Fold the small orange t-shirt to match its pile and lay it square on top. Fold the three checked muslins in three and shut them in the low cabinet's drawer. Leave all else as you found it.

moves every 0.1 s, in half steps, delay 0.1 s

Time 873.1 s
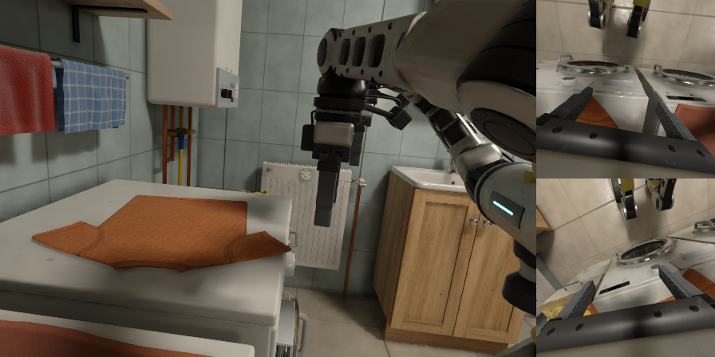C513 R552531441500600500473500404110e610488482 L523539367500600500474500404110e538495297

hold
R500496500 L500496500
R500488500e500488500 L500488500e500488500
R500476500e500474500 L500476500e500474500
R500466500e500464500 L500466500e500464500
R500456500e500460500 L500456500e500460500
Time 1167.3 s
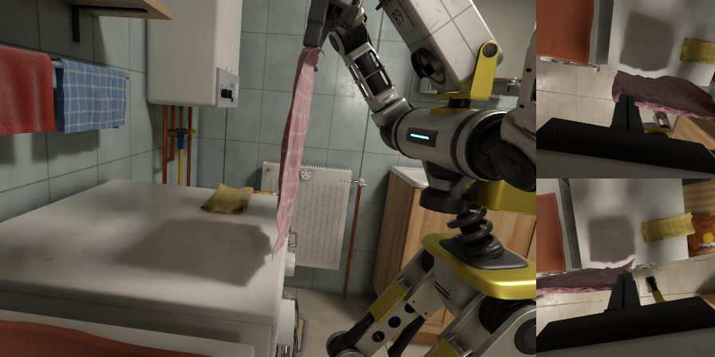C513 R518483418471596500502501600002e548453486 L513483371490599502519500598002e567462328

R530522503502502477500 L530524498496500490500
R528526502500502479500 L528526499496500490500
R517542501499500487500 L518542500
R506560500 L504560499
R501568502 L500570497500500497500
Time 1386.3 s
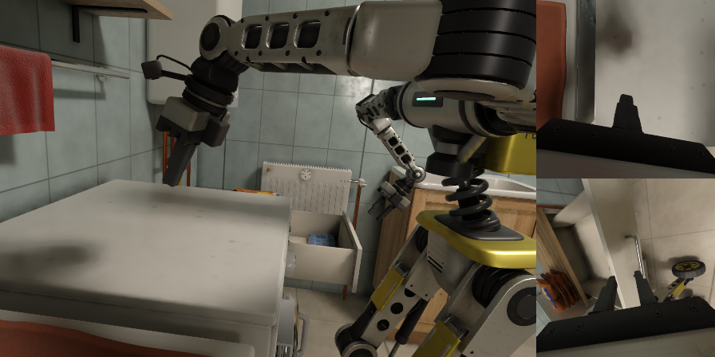C513 R607602547440579506579561491032e595507557 L463535375463592512531500595000e542486326

R497582497503502519500
R496578498503500519500
R487558501502500511500
R477536501500500503497
R473526502
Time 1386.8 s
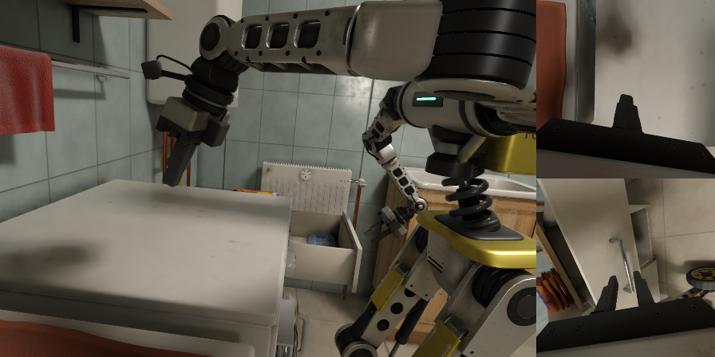C513 R605621547428569508569572492025e601526550 L463535375463592512531500595000e542486326

R473524502
R484516503502502499500
hold
R500500500500500500500
hold
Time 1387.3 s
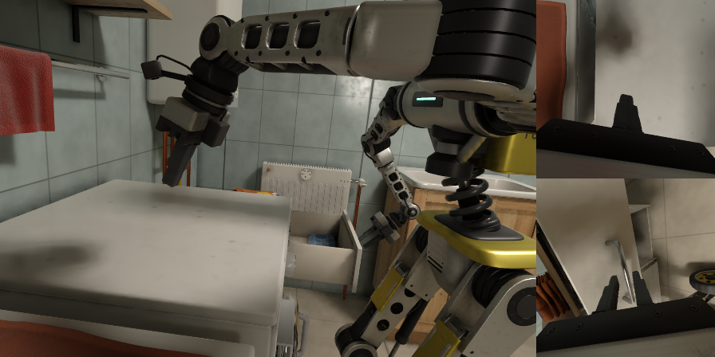C513 R600625547429570508569572492025e600527549 L463535375463592512531500595000e542486326

hold
R492508499
R484516500
R480520501
R483520502
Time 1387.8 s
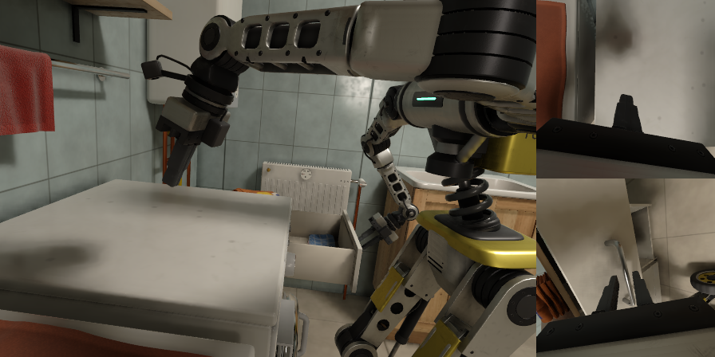C513 R598628547429570508569572492025e600528549 L463535375463592512531500595000e542486326

R490512501
hold
hold
R500500500500500500475
hold
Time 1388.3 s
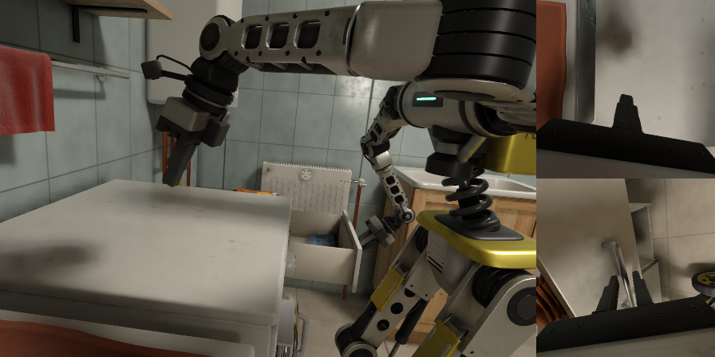C513 R596630548429570508569572492016e599529548 L463535375463592512531500595000e542486326

hold
R500500500
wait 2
R496500501
R492500499
R484500500
R479500503
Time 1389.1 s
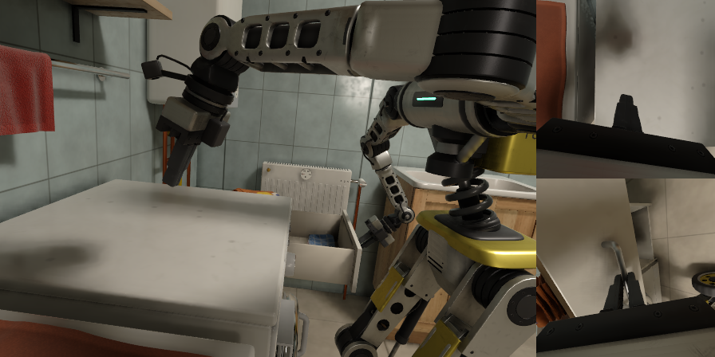C513 R595630548429570508569571492010e599528549 L463535375463592512531500595000e542486326

R473500502
R469500503
R461500504
R456500504501500502500
R451500505
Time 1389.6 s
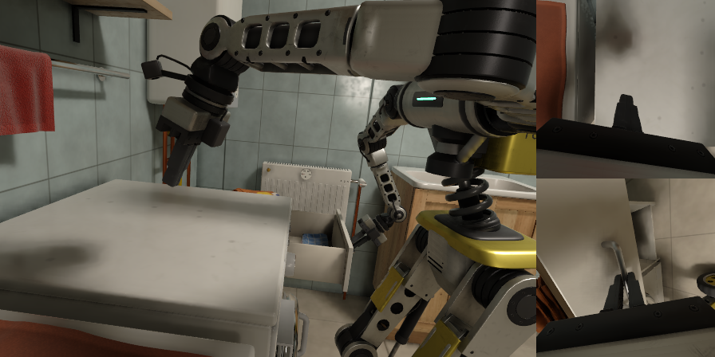C513 R587630549429570508570571492010e596526550 L463535375463592512531500595000e542486326

R449500505
R446500505
R446500505
R446500505
R446500505
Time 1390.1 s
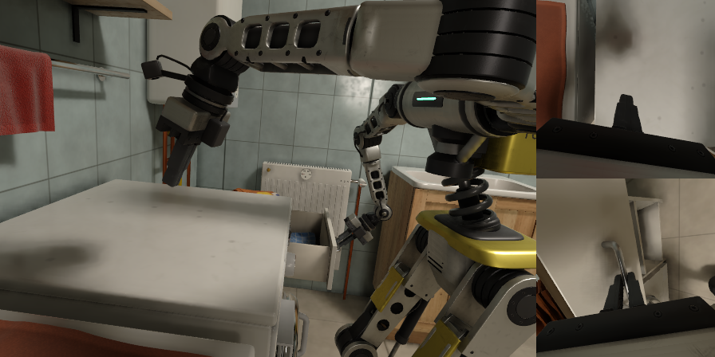C513 R572630550429570508570571492010e592522552 L463535375463592512531500595000e542486326

R446500505
R446500505
R446500505
R447500503
R447500503
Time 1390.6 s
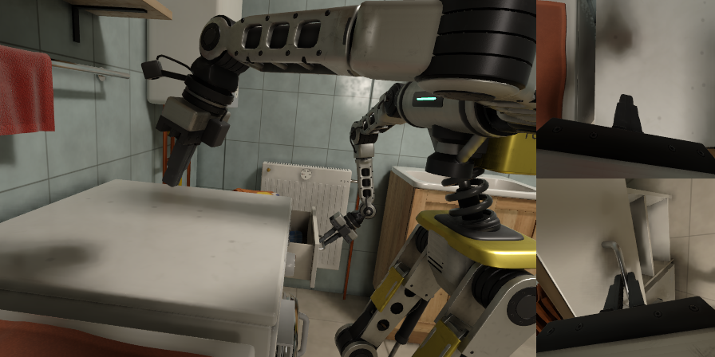C513 R560630552429570508570571492010e589520553 L463535375463592512531500595000e542486326

R447500503
R450500504
R452500502
R454500502
R457500503
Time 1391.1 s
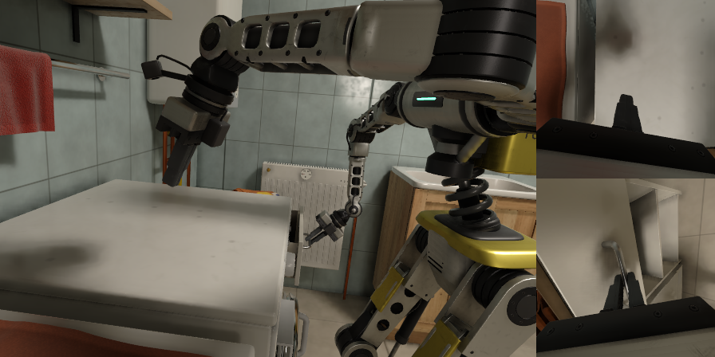C513 R547630553429570508570571492010e587519553 L463535375463592512531500595000e542486326

R462500502
R466500500
R472500501
R476500500
R482500500
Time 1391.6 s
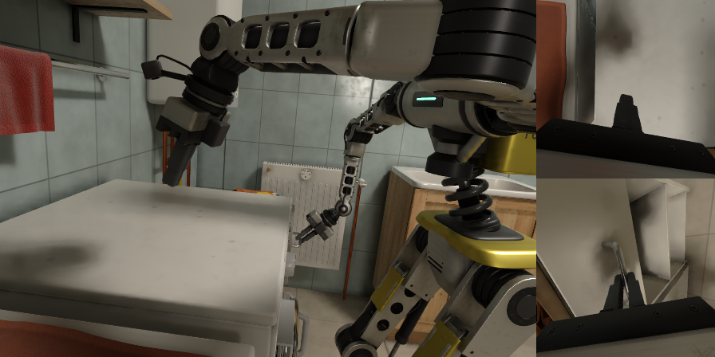C513 R539630554429570508570571492010e585519553 L463535375463592512531500595000e542486326

R486500499
R490500498
hold
hold
hold
R493500498e490502498
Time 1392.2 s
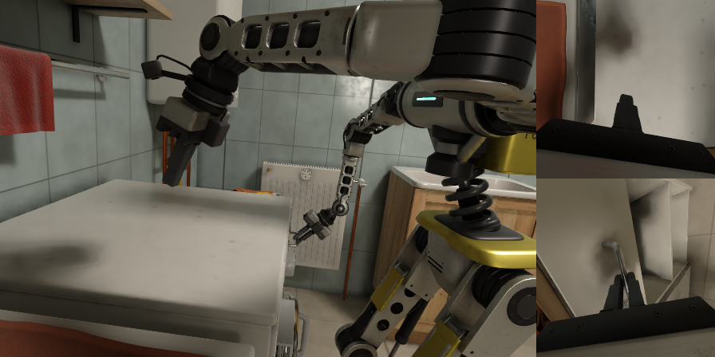C513 R537630554429570508570571492010e585519552 L463535375463592512531500595000e542486326

R490500498
R489500499
R490500498
R487500498
R486500499
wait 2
R489500499500500503510
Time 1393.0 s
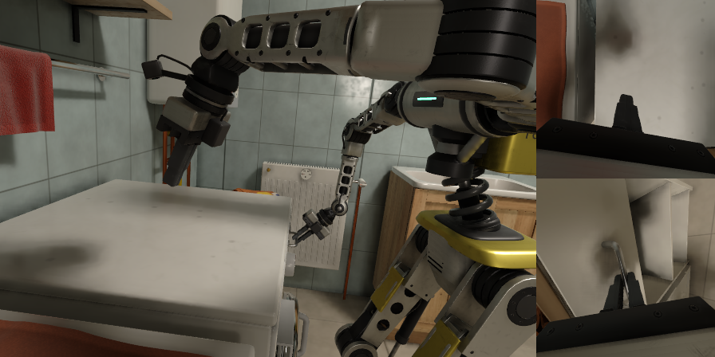C513 R537630555429570508570571492010e584519552 L463535375463592512531500595000e542486326

R493500498500500503515
R497498497
R507498499
R508494501
R513490499
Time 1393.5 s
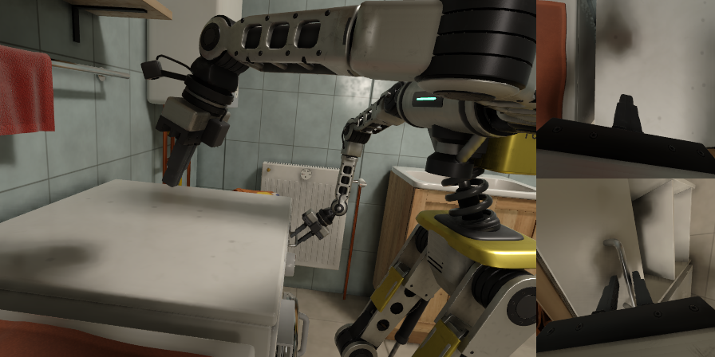C513 R536629554429569508569572492025e584519552 L463535375463592512531500595000e542486326

R521480497
R529472496500500500507
R536466495
R536466495
R521478497
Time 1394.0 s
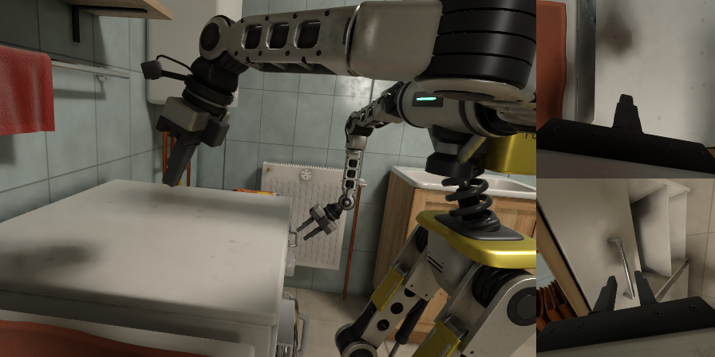C513 R544621553429570508569572492032e587511555 L463535375463592512531500595000e542486326

R507492499
hold
hold
R514472498500500500510 L513494497501500502517
R527442495500500500519 L526486493501500502533
R533428495 L530482492
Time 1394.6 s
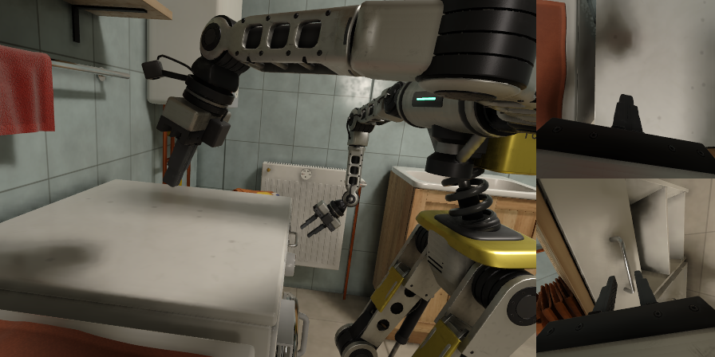C513 R547616553429570508569572492051e588504557 L465534375462592512531500595028e544486324

R532430494500498500509 L530484492501500502517
R532430494 L529486494
R530430492498500501513 L530486492501500502515
R518432490 L532490494
R504434486500498503512 L533494492500500500515
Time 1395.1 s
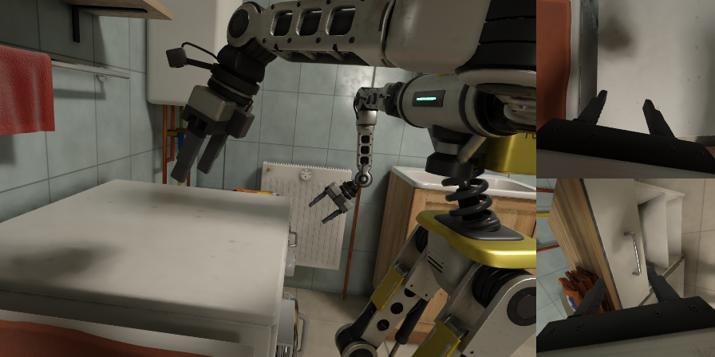C513 R556597551429570508569572492073e592485558 L473530373461591513531500595065e549485318

R497432481 L533494492501500502500
R497432481500500503513 L534494494501500502515
R498432483500500506500 L534494494
R497432484500500506512e518438481 L532494494500500503515
R497432484 L533494492
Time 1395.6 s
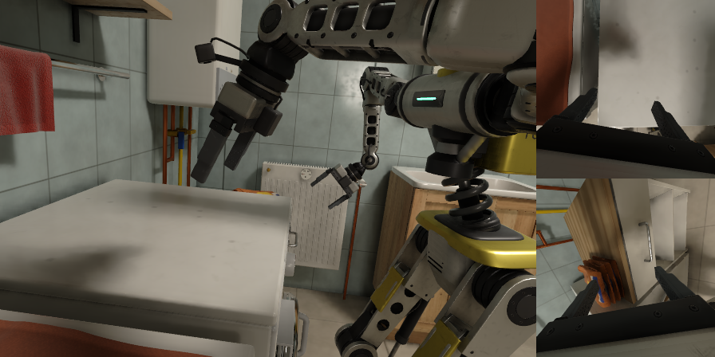C513 R555576546426567508567574493110e595468554 L483528371459590513531500595110e556485312

R497436484500500503500 L532496494
R498462489 L520498496
R499488496
hold
hold
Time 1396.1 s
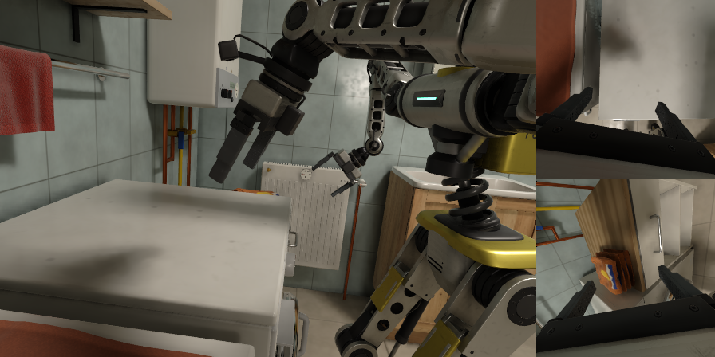C513 R555567544426566508566575493110e597459550 L488527370459590513531500595110e559485310

hold
hold
hold
hold
hold
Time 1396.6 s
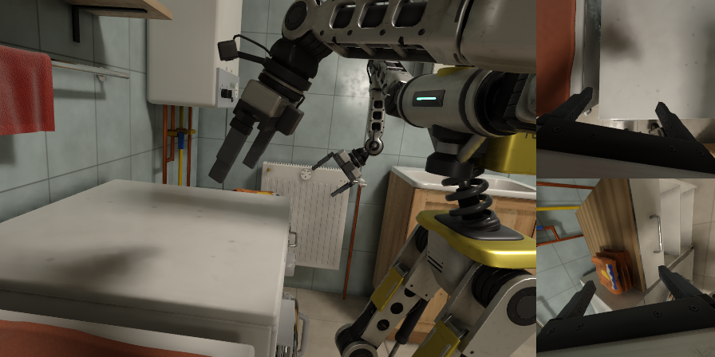C513 R555567544425566508566575493110e597460550 L488527370459590513531500595110e559485310

hold
hold
hold
hold
hold
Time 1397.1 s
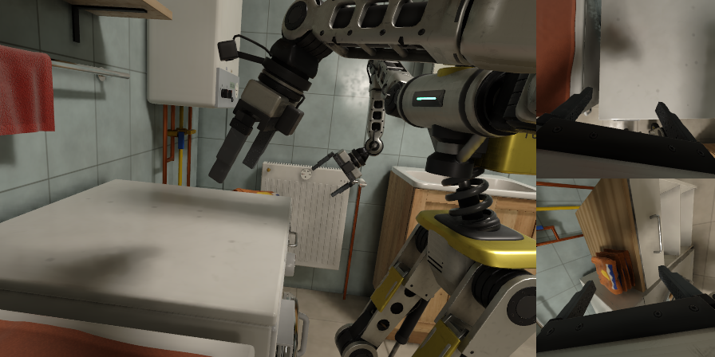C513 R555567544425566508566575493110e597460550 L488527370459590513531500595110e559485310

done
